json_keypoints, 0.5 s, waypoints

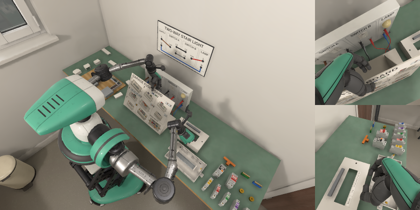R 452 -398 173, 46 23 -86, 0 -96 -26, 14, tips 17 27 106, 17 67 108, 6 44 74, -10 40 66, -22 39 60. L 527 -23 258, -53 -25 -81, -84 0 54, 36, tips 15 -21 125, 23 -72 126, 6 -72 125, -10 -41 65, -22 -40 58. Base. Camera -54 -569 1146, 44 39 -80, 68 -73 2
{"right": {"points": [396.9, -426.3, 275.3, 452.3, -381.9, 177.1, 452.4, -414.3, 168.3], "thumb": [17.1, 26.8, 106.2], "index": [17.3, 67.1, 108.1], "middle": [6.1, 43.6, 73.9], "ring": [-9.8, 40.1, 65.8], "little": [-21.6, 39.0, 59.5]}, "left": {"points": [590.3, 6.7, 355.8, 503.9, -23.2, 273.2, 550.5, -23.1, 243.1], "thumb": [15.0, -21.3, 124.5], "index": [23.4, -71.8, 125.7], "middle": [6.1, -71.9, 124.9], "ring": [-9.9, -40.8, 64.7], "little": [-21.7, -39.5, 58.4]}, "base": [0.0, 0.0, 0.000]}

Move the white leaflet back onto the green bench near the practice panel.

{"right": {"points": [396.9, -426.5, 275.2, 452.3, -382.2, 177.0, 452.4, -414.4, 168.2], "thumb": [17.1, 26.7, 106.1], "index": [17.4, 67.7, 108.1], "middle": [6.2, 43.7, 73.6], "ring": [-9.8, 40.4, 65.9], "little": [-21.4, 39.1, 59.5]}, "left": {"points": [587.3, 23.8, 415.4, 501.1, -6.1, 332.7, 547.3, -5.9, 302.8], "thumb": [14.9, -21.8, 124.5], "index": [23.4, -71.8, 125.8], "middle": [6.1, -72.0, 124.8], "ring": [-9.9, -39.8, 65.7], "little": [-21.0, -39.8, 58.6]}, "base": [0.0, -0.1, 0.000]}
